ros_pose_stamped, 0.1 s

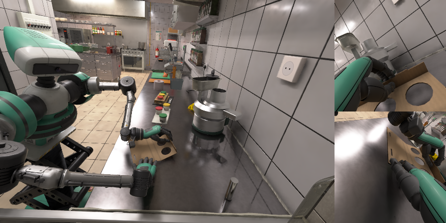R 577 -160 791, 4 20 -98, -18 96 19, 30, tips 56 104 74, 27 143 97, 4 154 101, -18 145 97, -40 123 85. L 654 55 863, 75 16 -64, -58 -30 -76, 0, tips 17 -51 121, 24 -65 125, 7 -63 125, -10 -43 56, -22 -42 51. Base. Camera 693 -606 1345, -7 90 -43, 99 11 7
right_pose: {position: {x: 0.5770, y: -0.1598, z: 0.7906}, orientation: {x: -0.086, y: 0.991, z: 0.101, w: 0.028}}
right_gripper: {position: 0.0302}
right_thumb: {thumb_x: 0.0557, thumb_y: 0.1036, thumb_z: 0.0745}
right_index: {index_x: 0.0268, index_y: 0.1434, index_z: 0.0966}
right_middle: {middle_x: 0.0044, middle_y: 0.1543, middle_z: 0.1008}
right_ring: {ring_x: -0.0177, ring_y: 0.1447, ring_z: 0.0970}
right_little: {little_x: -0.0400, little_y: 0.1229, little_z: 0.0848}
left_pose: {position: {x: 0.6537, y: 0.0551, z: 0.8626}, orientation: {x: -0.749, y: 0.508, z: -0.295, w: 0.308}}
left_gripper: {position: 0.0000}
left_thumb: {thumb_x: 0.0165, thumb_y: -0.0510, thumb_z: 0.1208}
left_index: {index_x: 0.0239, index_y: -0.0647, index_z: 0.1248}
left_middle: {middle_x: 0.0066, middle_y: -0.0627, middle_z: 0.1248}
left_ring: {ring_x: -0.0103, ring_y: -0.0431, ring_z: 0.0561}
left_little: {little_x: -0.0220, little_y: -0.0417, little_z: 0.0512}
base: {forward: 0.0000, left: 0.0000, turn_left: 0.000}

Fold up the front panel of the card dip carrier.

right_pose: {position: {x: 0.5781, y: -0.1678, z: 0.7691}, orientation: {x: -0.085, y: 0.995, z: 0.049, w: 0.024}}
right_gripper: {position: 0.0150}
right_index: {index_x: 0.0265, index_y: 0.1284, index_z: 0.1101}
right_middle: {middle_x: 0.0051, middle_y: 0.1244, middle_z: 0.1237}
right_little: {little_x: -0.0401, little_y: 0.1228, little_z: 0.0847}
left_pose: {position: {x: 0.6549, y: 0.0541, z: 0.8592}, orientation: {x: -0.750, y: 0.508, z: -0.293, w: 0.307}}
left_thumb: {thumb_x: 0.0162, thumb_y: -0.0585, thumb_z: 0.1174}
left_index: {index_x: 0.0228, index_y: -0.0563, index_z: 0.1225}
left_middle: {middle_x: 0.0058, middle_y: -0.0526, middle_z: 0.1203}
left_ring: {ring_x: -0.0106, ring_y: -0.0426, ring_z: 0.0556}
left_little: {little_x: -0.0213, little_y: -0.0408, little_z: 0.0521}
